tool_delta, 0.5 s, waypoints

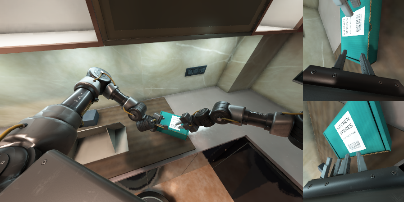R 181 574 392, -44 83 34, 66 56 -51, 19. L 69 579 431, 48 67 57, -43 75 -51, 38. Base. Head 22 42. Camera 704, 0 67 74, 100 0 0

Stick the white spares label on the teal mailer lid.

R538537409500500500525 L477477446500500500506 B500500500
